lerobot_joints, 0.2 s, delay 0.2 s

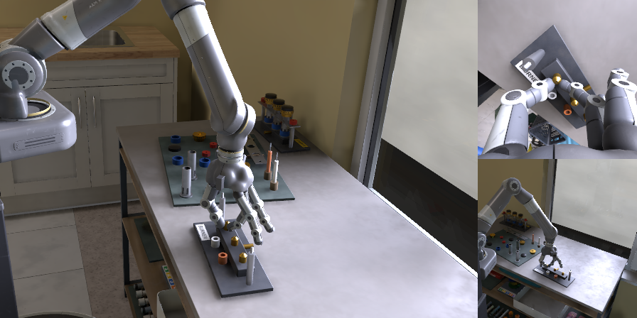R joints 16 49 -36 109 36 44 -35, 416 -369 59, 0 0 -100, 52 -86 0, 7, tips 0 -18 175, 30 104 173, 0 12 176, -30 96 176. Torso joints 816. Base. Camera -282 -1272 759, 57 71 -42, 80 -60 6
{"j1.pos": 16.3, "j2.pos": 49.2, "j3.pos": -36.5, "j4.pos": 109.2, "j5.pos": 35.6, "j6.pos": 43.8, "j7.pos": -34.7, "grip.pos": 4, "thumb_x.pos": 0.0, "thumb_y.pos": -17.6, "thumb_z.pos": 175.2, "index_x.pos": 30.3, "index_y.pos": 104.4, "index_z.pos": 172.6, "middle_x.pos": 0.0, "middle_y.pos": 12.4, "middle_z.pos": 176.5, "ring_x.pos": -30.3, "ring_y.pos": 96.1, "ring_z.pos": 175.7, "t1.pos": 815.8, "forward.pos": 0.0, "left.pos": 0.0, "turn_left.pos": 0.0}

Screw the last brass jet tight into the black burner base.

{"j1.pos": 15.1, "j2.pos": 49.2, "j3.pos": -36.8, "j4.pos": 109.1, "j5.pos": 35.6, "j6.pos": 44.1, "j7.pos": -31.9, "grip.pos": 0, "thumb_x.pos": 0.0, "thumb_y.pos": -2.4, "thumb_z.pos": 168.2, "index_x.pos": 30.3, "index_y.pos": 108.8, "index_z.pos": 169.3, "middle_x.pos": 0.0, "middle_y.pos": -9.7, "middle_z.pos": 165.6, "ring_x.pos": -30.3, "ring_y.pos": 94.0, "ring_z.pos": 176.4, "t1.pos": 815.2, "forward.pos": 0.1, "left.pos": 0.0, "turn_left.pos": 0.0}
